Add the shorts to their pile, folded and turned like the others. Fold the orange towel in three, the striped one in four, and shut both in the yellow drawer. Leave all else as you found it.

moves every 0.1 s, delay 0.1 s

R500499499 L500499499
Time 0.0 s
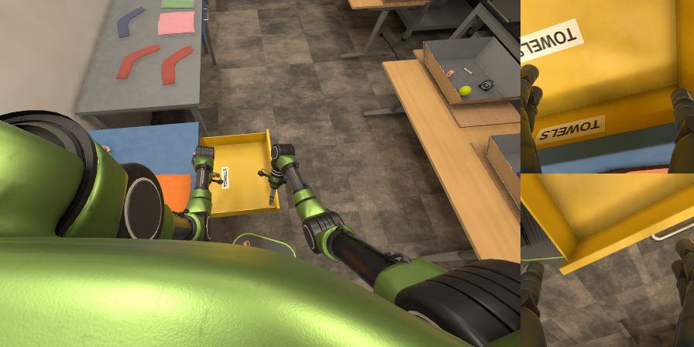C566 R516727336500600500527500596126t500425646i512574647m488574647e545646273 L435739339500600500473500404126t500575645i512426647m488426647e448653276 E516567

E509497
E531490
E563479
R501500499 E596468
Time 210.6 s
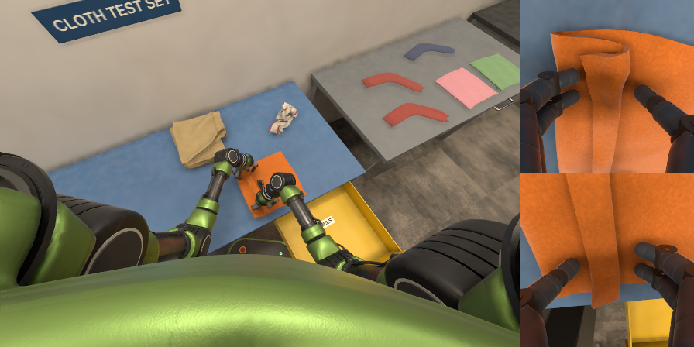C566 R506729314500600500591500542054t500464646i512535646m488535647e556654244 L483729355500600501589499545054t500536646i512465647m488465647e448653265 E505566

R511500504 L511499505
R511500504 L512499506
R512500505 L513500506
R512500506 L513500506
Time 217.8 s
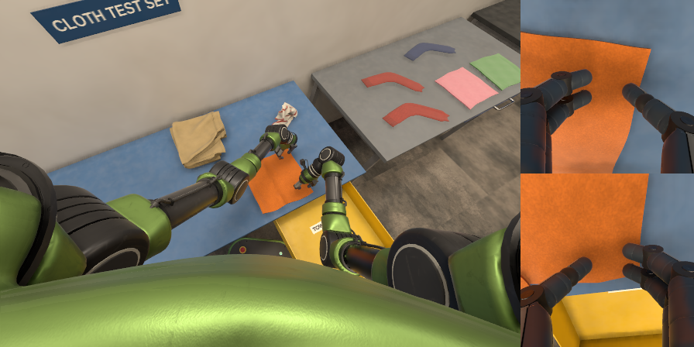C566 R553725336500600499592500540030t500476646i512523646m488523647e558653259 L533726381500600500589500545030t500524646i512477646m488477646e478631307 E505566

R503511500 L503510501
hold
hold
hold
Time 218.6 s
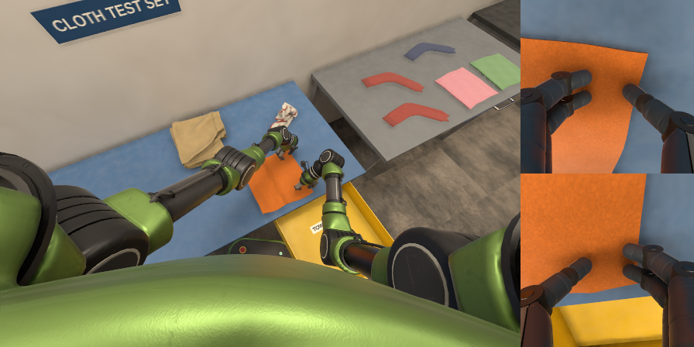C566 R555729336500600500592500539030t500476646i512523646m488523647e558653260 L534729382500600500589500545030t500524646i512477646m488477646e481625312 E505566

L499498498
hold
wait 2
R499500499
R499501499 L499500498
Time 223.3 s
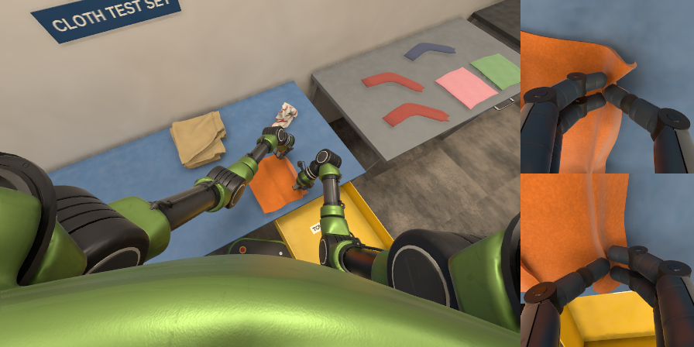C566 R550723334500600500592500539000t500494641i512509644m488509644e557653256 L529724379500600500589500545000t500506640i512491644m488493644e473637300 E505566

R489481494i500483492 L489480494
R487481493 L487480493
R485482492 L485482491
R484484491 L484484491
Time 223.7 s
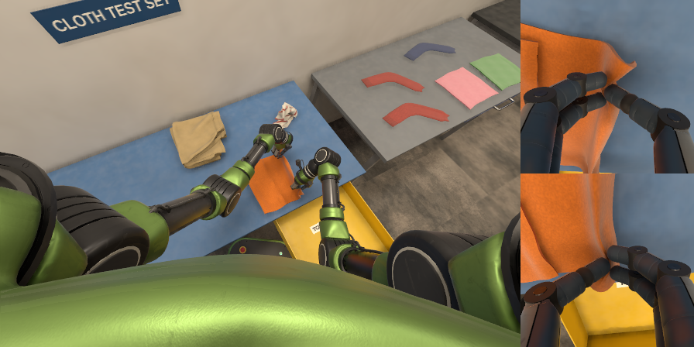C566 R546717332500600500592500539000t500494641i512509644m488509644e556654253 L525718377500600500589500545000t500506640i512491644m488493644e469641295 E505566

R483486491 L483486491
R483488491 L483488491
R483490491 L483490491
R483492490 L483492491
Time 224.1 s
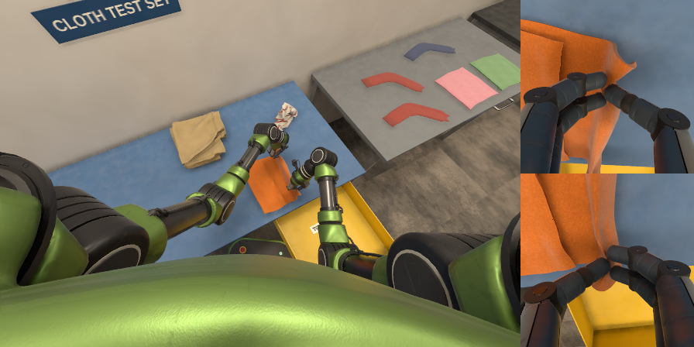C566 R541713330500600499592500539000t500494641i512509644m488509644e556654250 L520714375500600500589499545000t500506640i512491644m488493644e465645290 E505566

R483493491 L483493491
R484494491 L483494491
R485496492 L485495492
R487497492 L487497493
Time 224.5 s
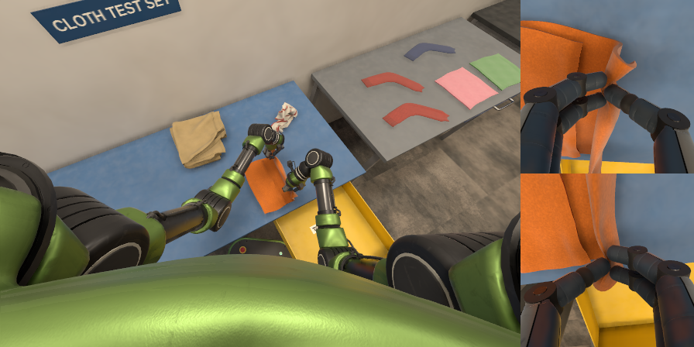C566 R535711327500600499592500539000t500494641i512509644m488509644e556654248 L515712372500600500589500545000t500506640i512491644m488493644e461647286 E505566

L491498495
R495499497
hold
hold
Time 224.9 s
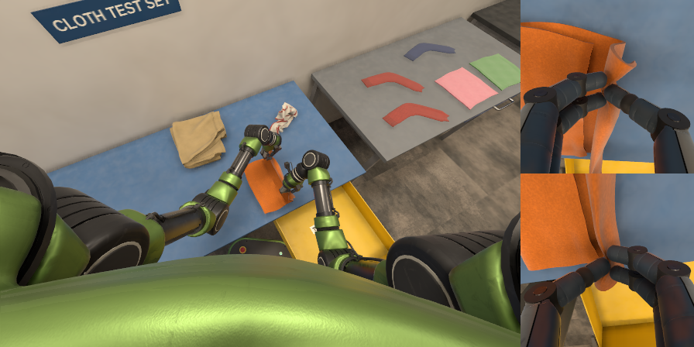C566 R533711326500600499592500539000t500494641i512509644m488509644e556654247 L513711371500600500589500545000t500506640i512491644m488493644e460648285 E505566

hold
hold
hold
L500500499
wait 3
R496500497 L497500498
R493501495 L493501496
R488502493 L489502494
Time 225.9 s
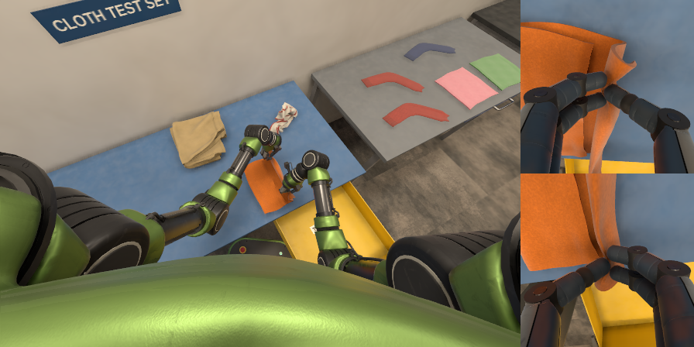C566 R533711326500600499592500539000t500494641i512509644m488509644e556654246 L512712371500600500589500545000t500506640i512491644m488493644e460648284 E505566

R486503492 L486503492
R484504491501499500500 L484504491
R483506491 L484505491
R483507491 L483507491
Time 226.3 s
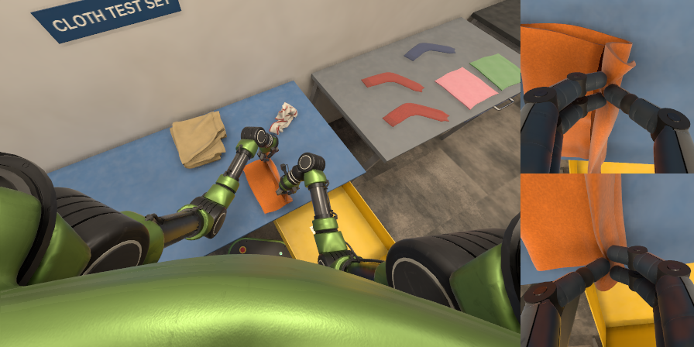C566 R528713324500600500592500539000t500494641i512509644m488509644e556654245 L508713369500600500589500545000t500506640i512491644m488493644e457649281 E505566

R483508491 L483508491
R484509491500499500500 L484509492
R485510491 L485510492
R486512492 L486511493
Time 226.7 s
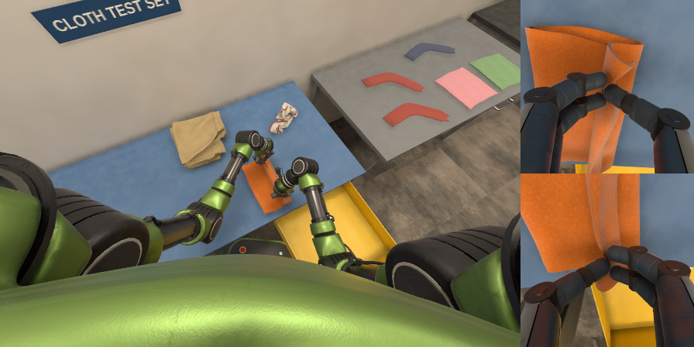C566 R523715321500600500592500540000t500494641i512509644m488509644e556654243 L503716366500600500589500545000t500506640i512491644m488493644e455651278 E505566

R487513492m500481491 L486512493
R488514493500499500500 L487513493
R489513494 L489513494
R491512495 L491512495
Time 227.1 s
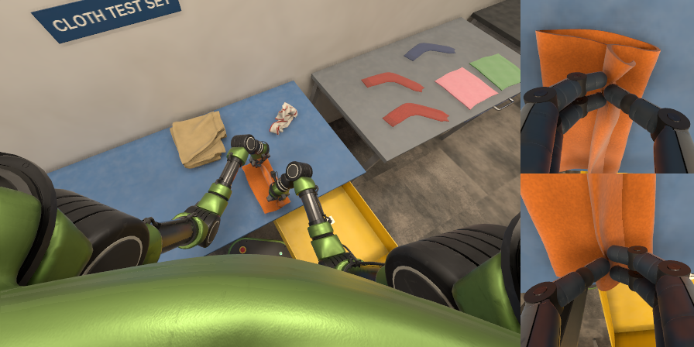C566 R519720319501600500591499541000t500494641i512509644m488509644e556654243 L499720364500600500589500545000t500506640i512491644m488493644e454651275 E505566

R493511495 L493511496
hold
hold
hold
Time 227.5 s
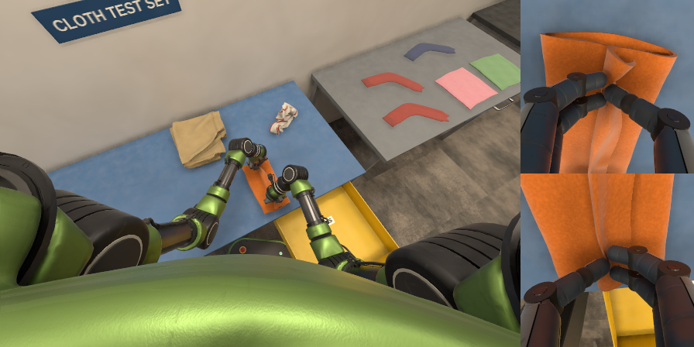C566 R517723318501600500591499541000t500494641i512509644m488509644e556654243 L497723363500600500589500545000t500506640i512491644m488493644e453652275 E505566

hold
R498500499 L498500499t500481489m500516492
R497500498t500512494i500489495m500488494 L497500498t500488494i500511495m500510495
R496499498t500498501i500501500m500500499 L496499498t500502501i500499500m500498500
R497499497t500488504i500509502m500508502 L497499497t500512504i500492502m500490502
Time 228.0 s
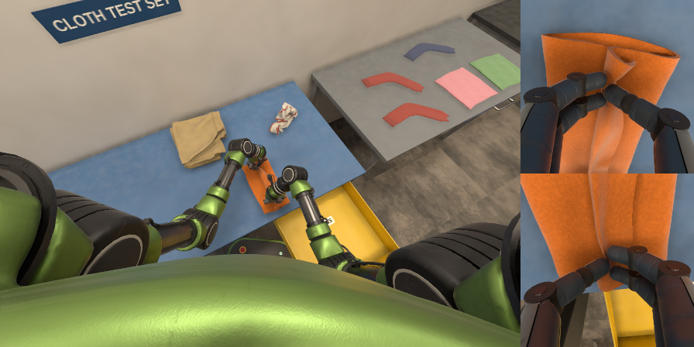C566 R516723318501600500591500541000t500494641i512509644m488509645e556654243 L496723363500600500589500545000t500506641i512491644m488492644e453652274 E505566

R497499497t500483505i500513502m500512502 L497499497t500518505i500487503m500486503
R497499497t500486504i500510502m500510502 L497499497t500515504i500490502m500489502
R496499498t500489502i500509501m500510501 L496499498t500511502i500490501m500490501
R496499498t500496500i500504500m500505500 L496499498t500504500i500496500m500496500
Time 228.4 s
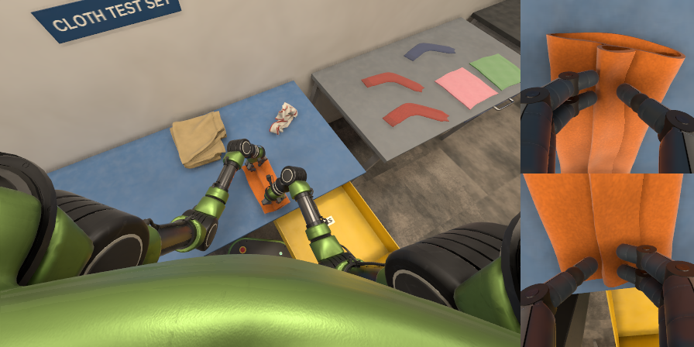C566 R515723317501600500591499541024t500479646i512520646m488519646e557654243 L495723362500600500589500545024t500522645i512480647m488480647e452652273 E505566

R496499498t500495500i500506500m500506500 L496499498t500505500i500494500m500494500
R497499497i500504500 L497499498m500496500
R497499497t500494500i500506500m500506500 L497499497t500506500i500494500m500494500
R497500497t500496500i500504500m500504500 L497499497t500504500i500496500m500496500
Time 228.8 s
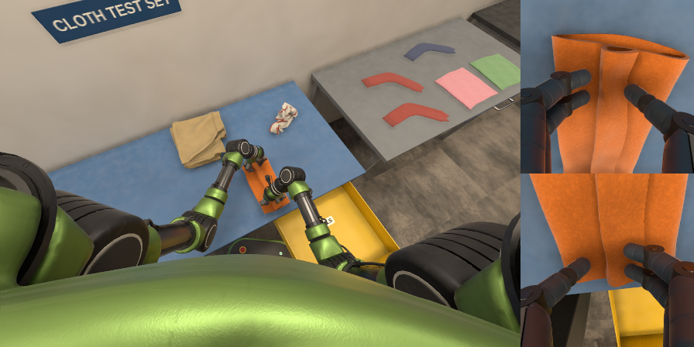C566 R514723316501600500591499541035t500473646i512526647m488526647e557654242 L494723362500600500589500545036t500527645i512474647m488474647e452652273 E505566

R496500497t500494500i500506500m500506500 L496499497t500505500i500494500m500495500
Rt500497500i500504500m500504500 L496499497i500496500
R497499497t500495500i500506500m500506500 L496499497t500505500i500494500m500494500
R497499497i500504500m500504500 L497499497i500497500m500496500
